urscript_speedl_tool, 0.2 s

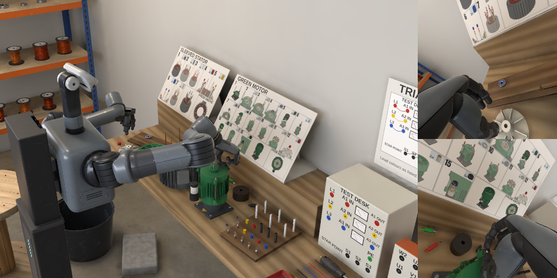R 82 1111 1802, 0 100 -1, 99 1 14, 1, tips 17 32 107, 25 54 109, 6 43 74, -13 40 67. L -383 1173 2236, 0 100 -1, -22 -1 -98, 36, tips 17 -20 123, 26 -73 125, 6 -73 125, -13 -40 67. Base. Camera 1292, 0 48 88, 100 0 0

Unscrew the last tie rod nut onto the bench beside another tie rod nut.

speedl(in_tool([0.005, 0.002, 0.000, 0.00, 0.00, -0.58]), a=5) # right
rq_move(255) # right
set_thumb([0.005, 0.037, -0.017]) # right
set_index([-0.001, -0.030, -0.021]) # right
set_middle([0.000, -0.001, -0.012]) # right
set_ring([0.001, 0.000, -0.015]) # right
speedl(in_tool([0.000, 0.000, 0.000, 0.00, 0.00, 0.00]), a=5) # left
rq_move(158) # left
set_thumb([0.000, 0.000, 0.000]) # left
set_index([0.000, 0.000, 0.000]) # left
set_middle([0.000, 0.000, 0.000]) # left
set_ring([0.000, 0.000, 0.000]) # left
set_base([0.000, 0.000, 0.00])
